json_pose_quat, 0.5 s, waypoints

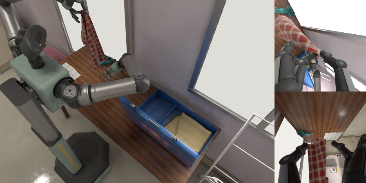R 503 -52 299, -1 61 -79, -100 -1 1, 65, tips 0 -44 145, 23 103 129, 0 39 146, -23 103 129. L 521 176 698, 64 -32 -70, 63 -30 72, 0, tips 0 8 145, 23 -77 146, 0 -7 148, -23 -78 145. Base. Camera -183 -886 1452, 45 39 -80, 65 -76 0
{"right": {"position": [0.503, -0.052, 0.299], "rotation": [0.226, -0.671, 0.667, 0.232], "gripper": 0.065, "thumb": [0.000, -0.044, 0.145], "index": [0.023, 0.103, 0.129], "middle": [0.000, 0.039, 0.146], "ring": [-0.023, 0.103, 0.129]}, "left": {"position": [0.521, 0.176, 0.698], "rotation": [0.331, 0.781, 0.489, 0.205], "gripper": 0.000, "thumb": [0.000, 0.008, 0.145], "index": [0.023, -0.077, 0.146], "middle": [0.000, -0.007, 0.148], "ring": [-0.023, -0.078, 0.145]}, "base": [0.000, 0.000, 0.000]}

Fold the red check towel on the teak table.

{"right": {"position": [0.503, -0.022, 0.304], "rotation": [0.238, -0.667, 0.663, 0.243], "gripper": 0.060, "thumb": [0.000, -0.040, 0.145], "index": [0.023, 0.102, 0.129], "middle": [0.000, 0.038, 0.146], "ring": [-0.023, 0.103, 0.128]}, "left": {"position": [0.517, 0.194, 0.700], "rotation": [0.352, 0.831, 0.399, 0.166], "thumb": [0.000, -0.007, 0.138], "middle": [0.000, 0.017, 0.135]}}
